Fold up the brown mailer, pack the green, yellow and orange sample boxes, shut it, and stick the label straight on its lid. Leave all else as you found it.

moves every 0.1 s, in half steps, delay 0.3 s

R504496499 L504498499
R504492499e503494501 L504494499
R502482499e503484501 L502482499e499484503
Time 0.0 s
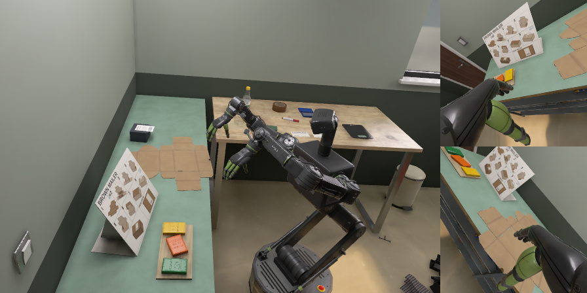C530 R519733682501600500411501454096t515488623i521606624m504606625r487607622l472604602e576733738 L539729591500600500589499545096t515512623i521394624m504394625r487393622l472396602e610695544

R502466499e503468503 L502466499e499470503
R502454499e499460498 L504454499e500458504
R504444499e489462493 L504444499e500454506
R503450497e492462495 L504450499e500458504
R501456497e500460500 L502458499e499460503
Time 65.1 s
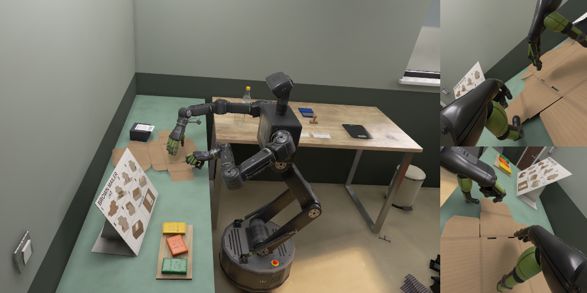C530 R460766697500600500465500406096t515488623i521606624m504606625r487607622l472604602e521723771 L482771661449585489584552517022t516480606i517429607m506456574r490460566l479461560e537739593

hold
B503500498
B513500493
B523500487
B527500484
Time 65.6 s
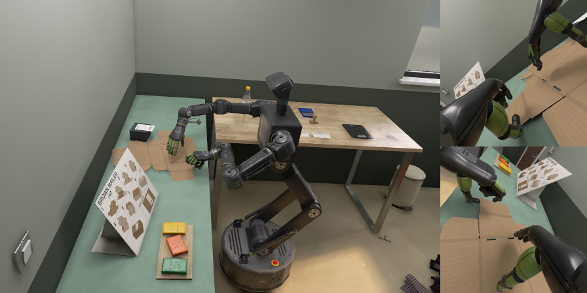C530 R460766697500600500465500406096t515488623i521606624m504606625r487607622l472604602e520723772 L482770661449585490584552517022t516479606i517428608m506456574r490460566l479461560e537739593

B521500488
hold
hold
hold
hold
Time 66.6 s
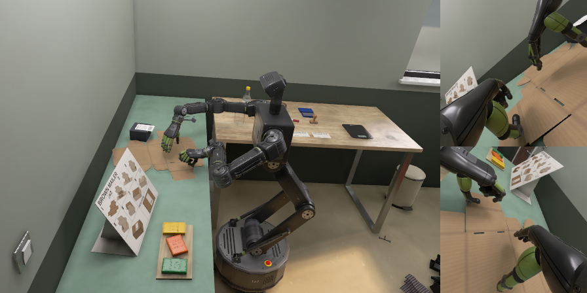C530 R451766702500600500461500408096t515488623i521606624m504606625r487607622l472604602e514723774 L471771665449585492584552513022t517479606i517428608m506456574r490460566l479461560e523739596

hold
hold
Ri499500500m500489501r500496501
Ri497500500m500466493r500476499l501488505
Ri495500500m501445471r501442481l504457504
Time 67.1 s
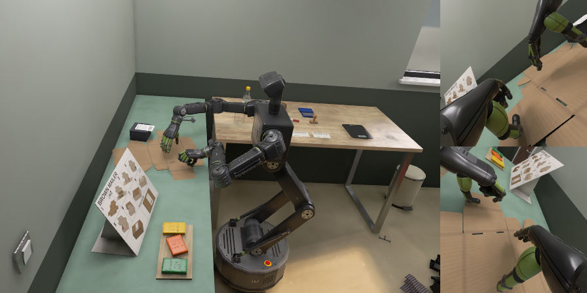C530 R450766702500600500461500408096t515488623i521606624m504606625r487607622l472604602e514723774 L471770665449585492584552513022t517479606i517428608m506456574r490460566l479461560e523739595

Ri495500500m502450456r502439455l507437481
Rm502471461r503460449l506449455
Rm501491479l503476457
Rm501498492
Rm500500494l500500494
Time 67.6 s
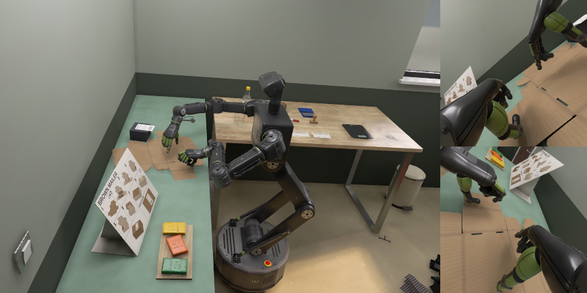C530 R450766702500600500461500408076t515488623i517605624m505553600r488552605l476563606e514723774 L471771665449585492584552513022t517479606i517428608m506456574r490460566l479461560e523739595

R504498506500498500500t500513502i500486502r500500496l500500496 L506498498500504498500
R511500527498492500500t500516500i500483498 L516496499498518494500
R516502547496488502500t500515499i500484497 L524496497498530490500
R518504555494486502500t500510493i500488486 L528496499499536488500
R517502557494486502500t500511487i501488485 L528494499499538488500
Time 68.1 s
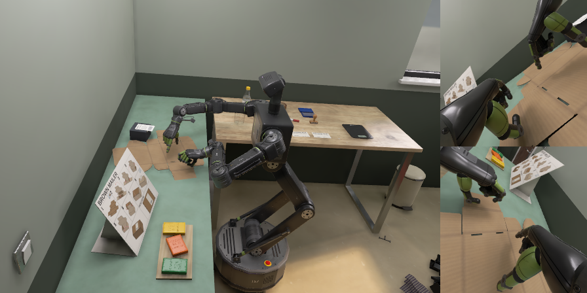C530 R451766704500600500463500407062t516494624i515598625m506544574r490540568l478538561e515724776 L472771665450586493586551511022t517479606i517428608m506456574r490460566l479461560e524738593

R517504557494484500500t500510484i501490487 L528496497499538486500e522462449
R516504555494484500500t501511488 L526496497499536486500e522462453
R516504555496486500500t500505494i500498499 L526496497499536488500e524464457
R516502555496486502500t500503498i500497500 L526496499499536488500
R518504555496486502500i500499500 L526498501499536488500
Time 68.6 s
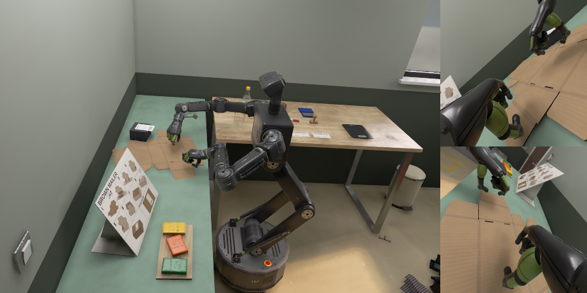C530 R455768719499600494476494403031t516514610i516576608m506544574r490540566l478539560e522726785 L479770665460592506589540480022t517479606i517428608m506456574r490460566l479461560e530730579

R517504557494486500500t500505499i501495499m500500498r500501499l501501498 L520500503497536488500
R518504555494486500500t500501500i500499500m500499500r500501500l501500500 L512504505496538492500
R516504555496486502500t501504499i501495499m500500499r500501499l501500499 L504508508496538494500
R514508555496486502500t500498500i500501500m500500501r500500501l500500501 L504510510496538494500
R510512554494484500500t501500500 L503508512496538496500e486454505
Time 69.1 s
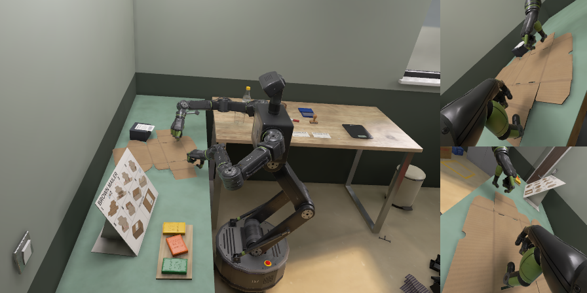C530 R459769734499599489489489401023t516521606i517572607m506544573r490540565l479539559e528728791 L485770666474595515581530449022t517479606i517428608m506456574r490460566l479461560e535721571

R506518552492484500500t500499501m500500501 L503508512496538496500e479448513
R502522550492484500500 L501508512494538496500
R502526550494484498500 L503510512494540494500
R502522542496486498500 L504508510496534496500
R501510524498492500500 L500502504
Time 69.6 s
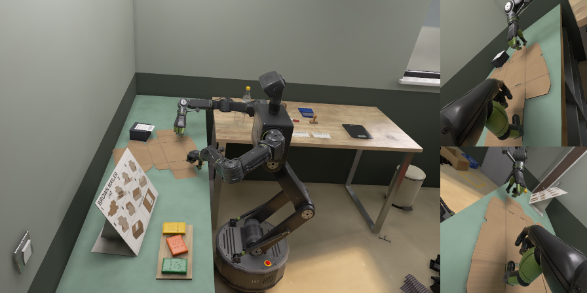C530 R461773749500598482503482402022t517521606i517572607m506544574r490540566l479539560e529729792 L486774669485597519559524423022t517479606i517428608m506456574r490460566l479461560e531709573

R502500506 L502498498500504500500
L504498496
hold
hold
hold
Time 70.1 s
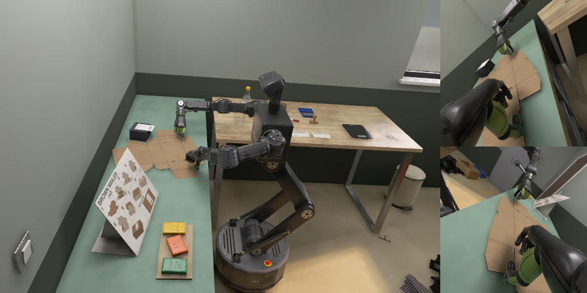C530 R461777756502598479511479403022t517521607i517572607m506544574r490540566l479539560e527730789 L486775671490598519543521412022t517479606i517428608m506456574r490460566l479461560e527699578

R502498498
L502500500
hold
hold
hold
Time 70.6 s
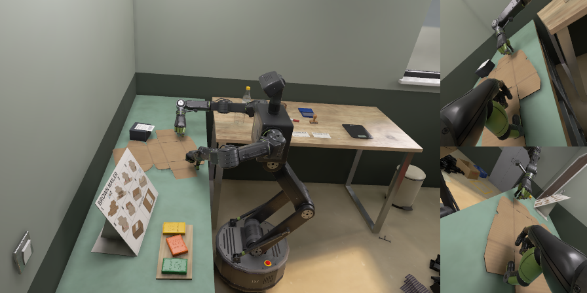C530 R461777756502598479511479403022t517521607i517572607m506544574r490540566l479539560e527730789 L486775671491598519544521412022t517479606i517428608m506456574r490460566l479461560e527699578

R491498516500496500500 L507500526500496500500
R478498535500490500500 L510500552500490500500
R476496537500488500500 L509500560500488500500
R487496521500492500500 L506498538500492500500
L505498514
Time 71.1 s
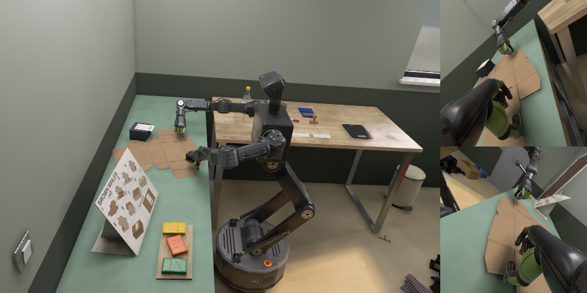C530 R459777759503598479513479403022t517521607i517572607m506544574r490540566l479539560e523728785 L487776675490598518545521413022t517479606i517428608m506456574r490460566l479461560e525705580

hold
hold
hold
hold
hold
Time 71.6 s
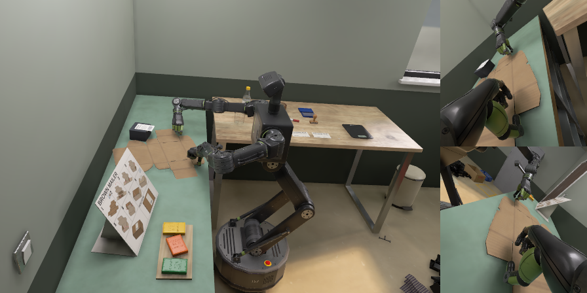C530 R457777763504598479518479404022t517521607i517572607m506544574r490540566l479539560e518725779 L488776682490598518549520416022t517479606i517428608m506456574r490460566l479461560e523710582

R504496496 L500498496
hold
hold
hold
hold
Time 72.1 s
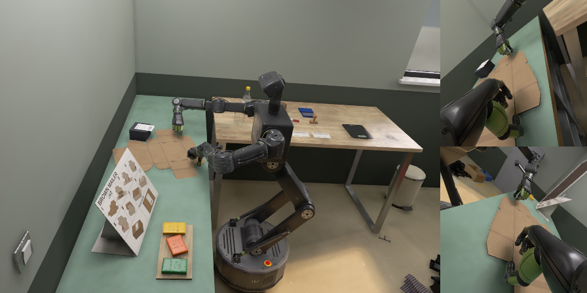C530 R457777763504598479518479404022t517521607i517572607m506544574r490540566l479539560e518725780 L487776682490598518549520416022t517479606i517428608m506456574r490460566l479461560e523710582

hold
hold
hold
hold
hold
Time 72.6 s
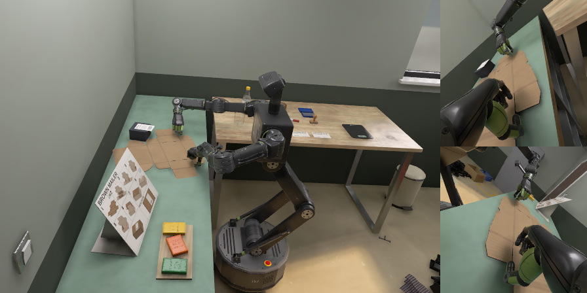C530 R457777763504598479517479404022t517521607i517572607m506544574r490540566l479539560e518725780 L487776682490598518549520416022t517479606i517428608m506456574r490460566l479461560e523710582

hold
hold
hold
hold
hold
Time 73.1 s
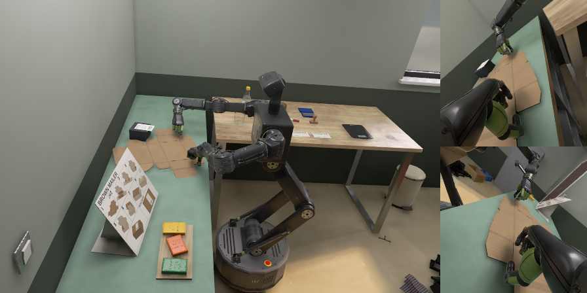C530 R457777763504598479518479404022t517521607i517572607m506544574r490540566l479539560e518725780 L487776682490598518549520416022t517479606i517428608m506456574r490460566l479461560e523710582

hold
hold
hold
hold
hold
